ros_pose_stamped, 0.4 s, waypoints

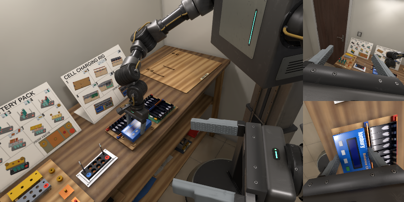R 515 -104 64, 19 4 -98, 61 -79 9, 78. L 433 399 505, 85 -52 -7, -52 -85 -5, 110. Base. Camera 504 572 759, -9 -77 -63, -97 20 -10
right_pose: {position: {x: 0.5152, y: -0.1040, z: 0.0642}, orientation: {x: 0.940, y: 0.328, z: 0.098, w: 0.011}}
right_gripper: {position: 0.0776}
left_pose: {position: {x: 0.4334, y: 0.3995, z: 0.5047}, orientation: {x: 0.699, y: -0.216, z: 0.661, w: 0.167}}
left_gripper: {position: 0.1100}
base: {forward: 0.0000, left: 0.0000, turn_left: 0.000}

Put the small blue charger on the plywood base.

right_pose: {position: {x: 0.5155, y: -0.0996, z: 0.0537}, orientation: {x: 0.938, y: 0.331, z: 0.096, w: 0.029}}
right_gripper: {position: 0.0677}
left_pose: {position: {x: 0.4330, y: 0.3995, z: 0.5048}, orientation: {x: 0.699, y: -0.216, z: 0.661, w: 0.167}}
base: {forward: 0.0000, left: -0.0001, turn_left: 0.000}
